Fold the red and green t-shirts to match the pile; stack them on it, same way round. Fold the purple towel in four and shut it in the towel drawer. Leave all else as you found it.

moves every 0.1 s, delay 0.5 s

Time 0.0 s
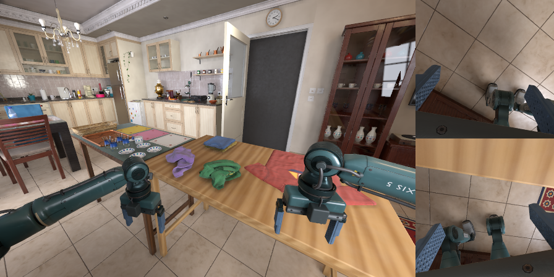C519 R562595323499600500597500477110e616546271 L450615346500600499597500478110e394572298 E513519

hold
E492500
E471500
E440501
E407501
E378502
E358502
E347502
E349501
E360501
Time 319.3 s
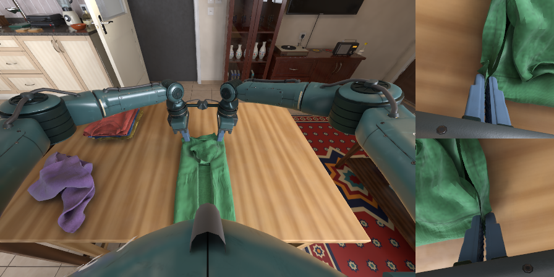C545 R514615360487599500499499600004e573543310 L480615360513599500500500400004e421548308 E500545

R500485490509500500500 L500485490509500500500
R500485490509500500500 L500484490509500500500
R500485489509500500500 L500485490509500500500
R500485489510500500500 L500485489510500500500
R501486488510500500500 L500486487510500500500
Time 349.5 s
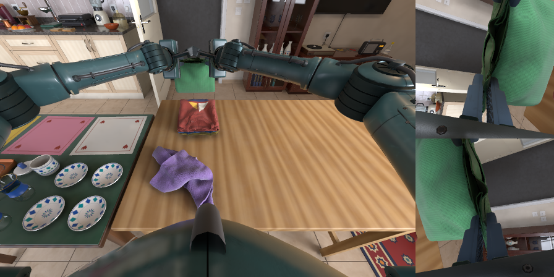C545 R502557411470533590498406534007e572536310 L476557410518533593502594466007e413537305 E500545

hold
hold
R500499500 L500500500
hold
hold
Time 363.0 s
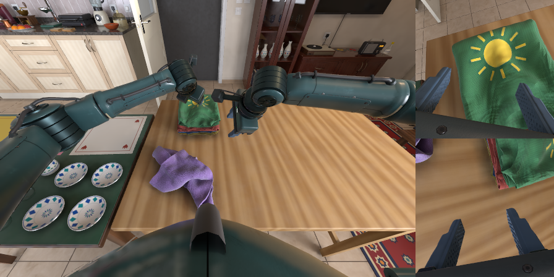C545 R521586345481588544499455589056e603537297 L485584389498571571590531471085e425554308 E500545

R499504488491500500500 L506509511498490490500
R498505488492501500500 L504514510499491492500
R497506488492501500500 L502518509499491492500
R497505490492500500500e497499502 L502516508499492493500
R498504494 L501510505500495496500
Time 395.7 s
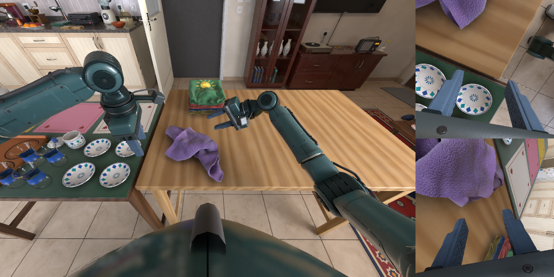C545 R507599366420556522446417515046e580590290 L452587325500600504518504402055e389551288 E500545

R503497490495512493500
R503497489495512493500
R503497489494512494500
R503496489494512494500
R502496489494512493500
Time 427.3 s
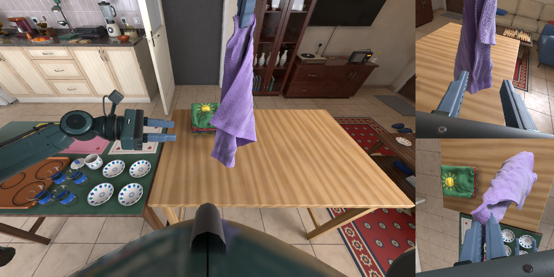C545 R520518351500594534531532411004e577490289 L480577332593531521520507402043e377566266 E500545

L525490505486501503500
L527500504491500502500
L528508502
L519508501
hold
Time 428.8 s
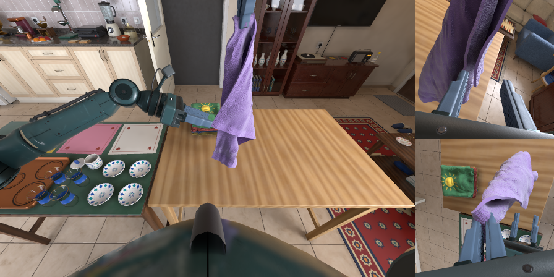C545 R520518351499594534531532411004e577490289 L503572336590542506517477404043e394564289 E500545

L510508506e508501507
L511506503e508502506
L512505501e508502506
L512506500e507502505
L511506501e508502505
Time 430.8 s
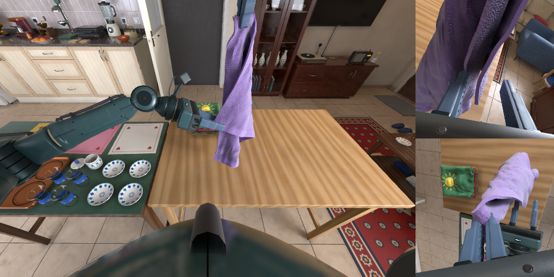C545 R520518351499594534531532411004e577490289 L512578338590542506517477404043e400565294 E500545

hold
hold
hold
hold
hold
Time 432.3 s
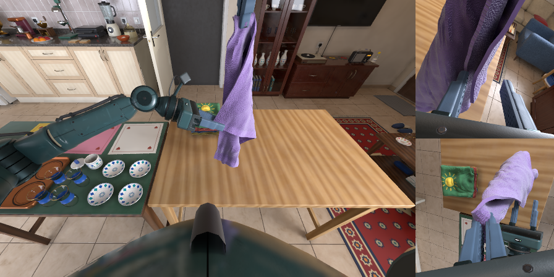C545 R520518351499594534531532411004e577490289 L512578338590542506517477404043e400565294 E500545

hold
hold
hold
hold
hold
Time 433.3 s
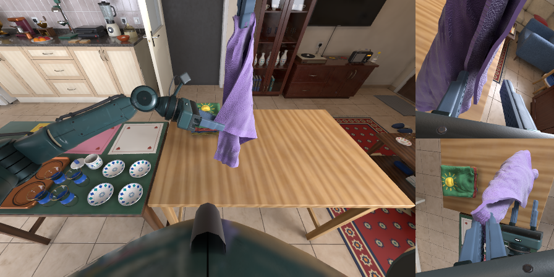C545 R520518351499594534531532411004e577490289 L512578338590542506517477404043e400565294 E500545

L500500500500500500460
L500500500500500500460
L500500500500500500461
hold
hold
hold
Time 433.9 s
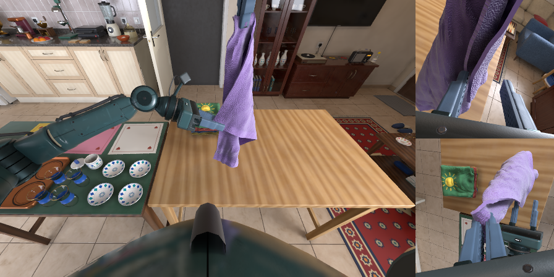C545 R520518351499594534531532411004e577490289 L512578338590542506517477404039e400565294 E500545

hold
hold
hold
hold
hold
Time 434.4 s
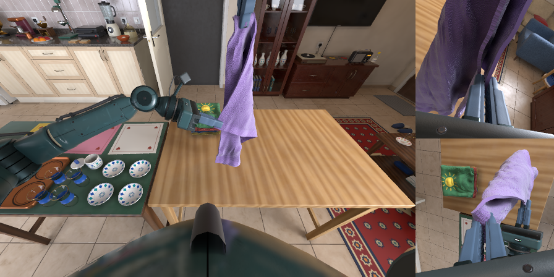C545 R520518351499594534531532411004e577490289 L512578338590542506517477404004e400565294 E500545

hold
hold
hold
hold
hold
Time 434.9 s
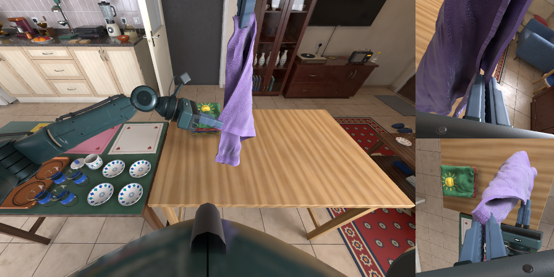C545 R520518351499594534531532411004e577490289 L512578338590542506517477404003e400565294 E500545

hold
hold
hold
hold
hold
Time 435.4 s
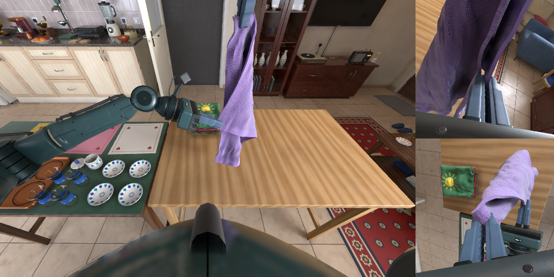C545 R520518351499594534531532411004e577490289 L512578338590542506517477404003e400565294 E500545

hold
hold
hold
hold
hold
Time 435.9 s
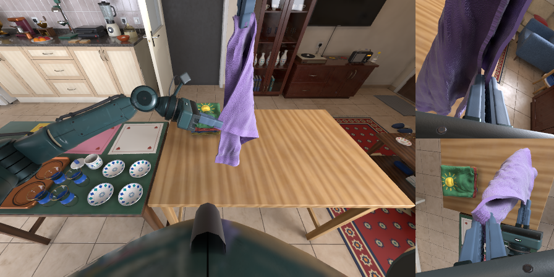C545 R520518351499594534531532411004e577490289 L512578338590542506517477404003e400565294 E500545

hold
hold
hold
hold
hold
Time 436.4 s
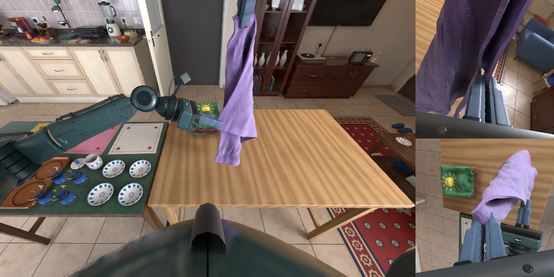C545 R520518351499594534531532411004e577490289 L512578338590542506517477404003e400565294 E500545

R501500499500494498500 L496498500502502501500
R501501499500488496500 L492496499504503503500
R502502499500486495500 L490495500505503503500
R502502498500486494500 L491495499505503503500
R502501498500485494500 L491495499505503503500
R501501498500485494500 L491495499505503504500
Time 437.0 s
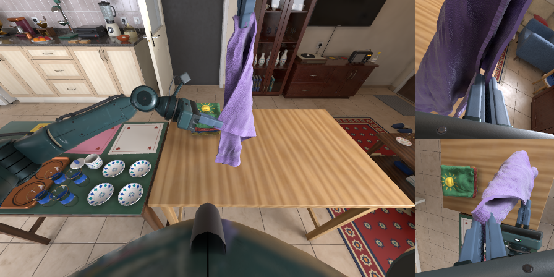C545 R520518351499594534534532412004e577490289 L511577338590543506517478404003e400565294 E500545

R501502499500485495500e502500499 L490495500505503504500
R502502499499485495500 L490496500505504503500
R502501498499485494500 L490496499505504503500
R502501498500485494500 L491495499506503503500
R501502499500485495500 L491495499506503503500
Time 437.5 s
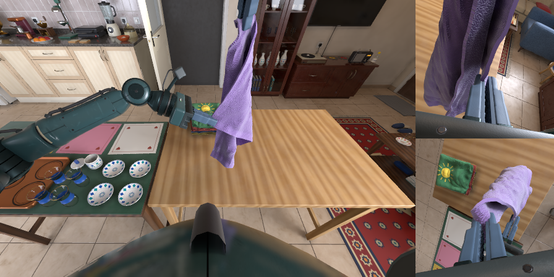C545 R521519350500594534559527424004e579492290 L506575338588547505512488402003e397562293 E500545

R501502499500486495500 L491495500505503503500
R501501498500486495500 L490495500505503504500
R502501498500485494500 L490496500505503504500
R502501498500485494500 L491496499505503503500
R502502499500486495500 L491495499505503503500
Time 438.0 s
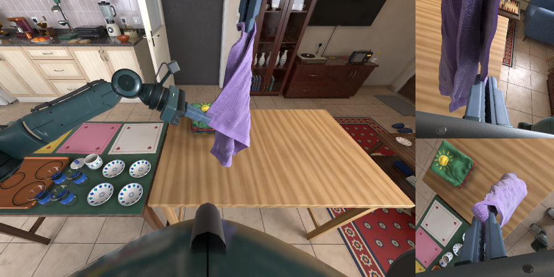C545 R522520350499594533580520443004e580492290 L501572338585552505507498400003e395560292 E500545

R502502498499485495500e503500499 L490493499504502505500
R502502497499485495500 L490491499502500507500
R501502497500485495500 L490490499502499507500
R501503497500484495500 L490490499502499507500
R501503497499484495500 L490490499501499508500
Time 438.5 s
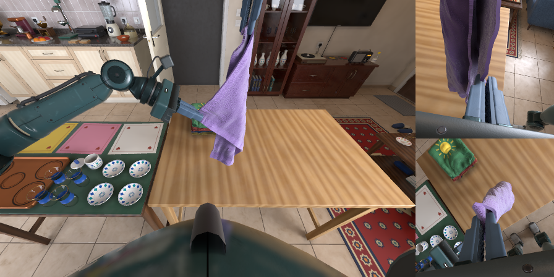C545 R523521349500594533593512466004e581494291 L496570338582557505501507400003e393557291 E500545

R502503497499485495500 L490490499501499508500e498482501
R502503497499485495500 L490490499502499507500
R501502497499484495500 L489489499502499507500
R501502497499484495500 L489490499501499508500
R502503497499484494500 L490490500501499508500
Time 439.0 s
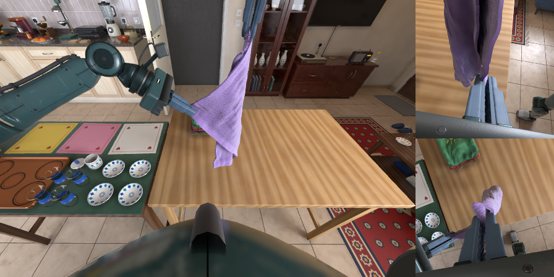C545 R524522348499595532600503494004e583495291 L491565337574567508501511401003e392551291 E500545

R502504497499485495500e503500499 L491490499501499507500
R501503497500485495500 L490489499502499507500
R501502497500485495500 L489490499502499507500
R502503497499484495500 L489490499501499508500
R502503497499484495500 L490489499501499508500
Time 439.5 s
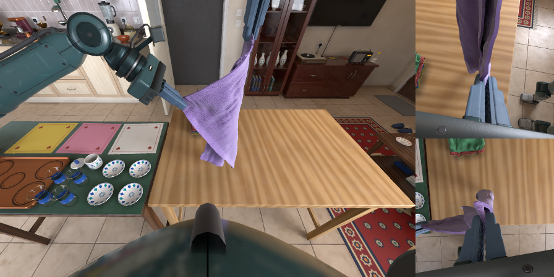C545 R524523346499595530598495520004e584496292 L486560337565575511501513401003e391544291 E500545

R502503497499484495500 L490489499502499507500
R502503497500485495500 L492490500502499507500
R503504496500484496500 L494490500501499507500
R504505496500484497500 L496490500501499507500
R504505496500484497500 L496490500501499507500
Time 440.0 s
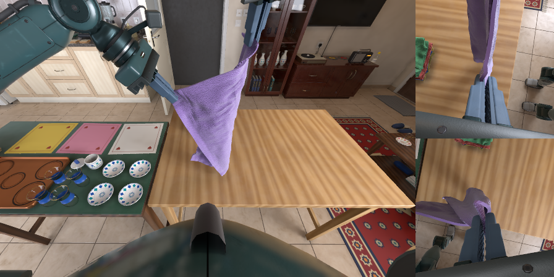C545 R525526344499596528586486549004e586498292 L480554336553584514501516401003e392537291 E500545

R503505495500484496500e507502498 L495490500501498507500
R503505495500484496500e507502498 L495490500501498507500
R503505495500484497500e508504498 L495489500502499507500
R504505496500484497500 L495490500502499507500
R504505496500483496500 L495490500501498507500
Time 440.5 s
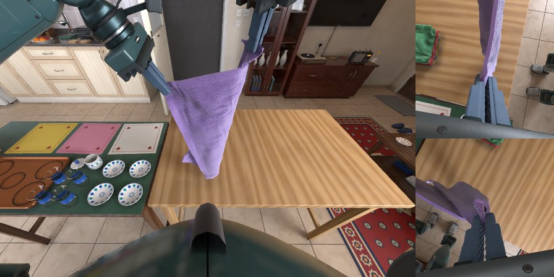C545 R527528343498596528570481569004e588500292 L477549336543589517501518402003e394532292 E500545

R503505496500484496500 L495489500501498507500
R503505495500484497500 L495489500501499507500
R504505495500484497500 L495490499501499507500
R504505496500484497500 L496490499501498507500
R503505496500484496500 L496489500502498507500
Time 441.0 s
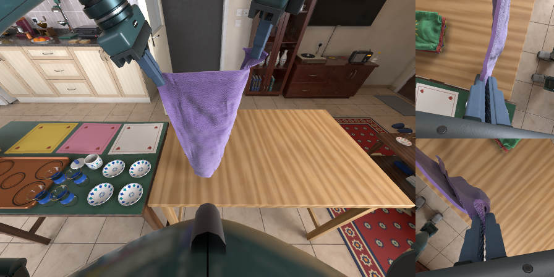C545 R529531340496596527542477588004e593503291 L474543336530593520501521402003e398525294 E500545

R503505495500484496500 L495489500502499507500e506484498
R503504495500485497500 L495490500501499507500e505484497
R503503497499491498500 L497494500e504489498
L499498500
hold
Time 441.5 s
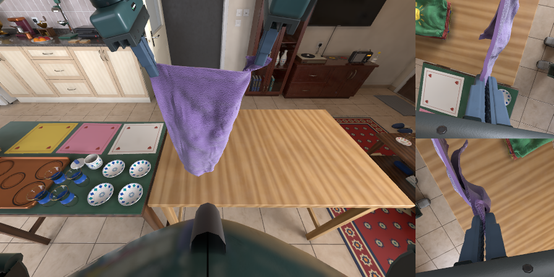C545 R530533338493596526513475596004e596506291 L471537336517596523501523403003e402519295 E500545

R499499500
hold
hold
hold
R501499500
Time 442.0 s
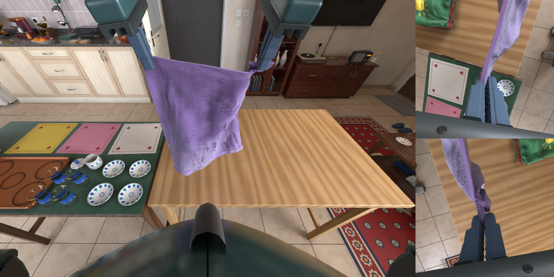C545 R531535337493597524499476597004e598507291 L470535336511597523501523403003e403514294 E500545

hold
hold
hold
hold
hold
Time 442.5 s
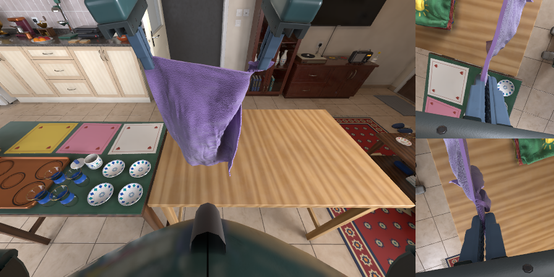C545 R531534337493597524500476597004e598507291 L470535336511597523501523403003e403514294 E500545

hold
hold
hold
hold
hold
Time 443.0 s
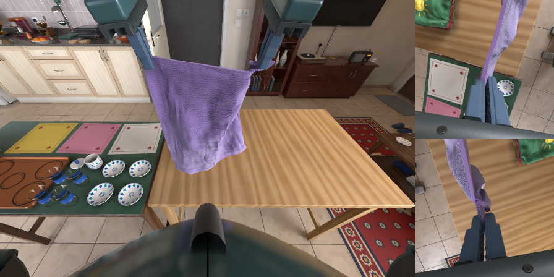C545 R531534337493597524500476597004e598507291 L470535336511597523501523403003e403514294 E500545

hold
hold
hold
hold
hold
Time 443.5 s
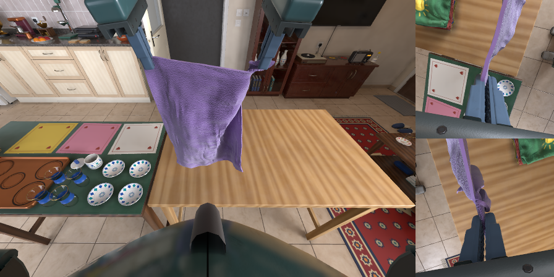C545 R531534337493597524500476597004e598507291 L470535336511597523501523403003e403514294 E500545

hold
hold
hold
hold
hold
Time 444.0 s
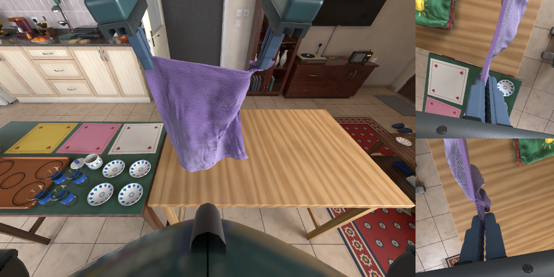C545 R531534337493597524500476597004e598507291 L470535336511597523501523403003e403514294 E500545

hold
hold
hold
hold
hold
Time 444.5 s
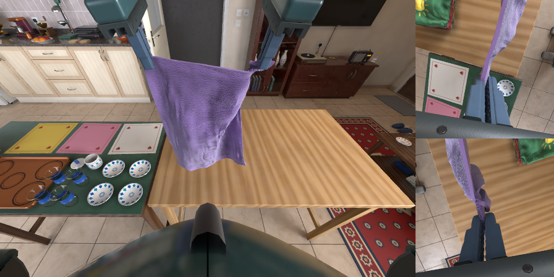C545 R531534337493597524500476597004e598507291 L470535336511597523501523403003e403514294 E500545

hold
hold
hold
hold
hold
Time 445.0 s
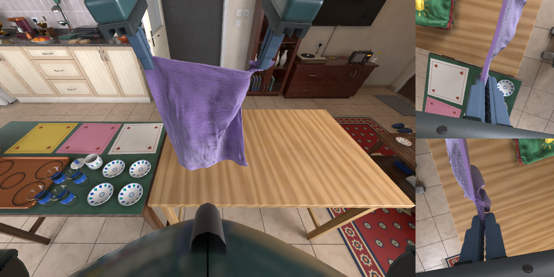C545 R531534337493597524500476597004e598507291 L470535336511597523501523403003e403514294 E500545

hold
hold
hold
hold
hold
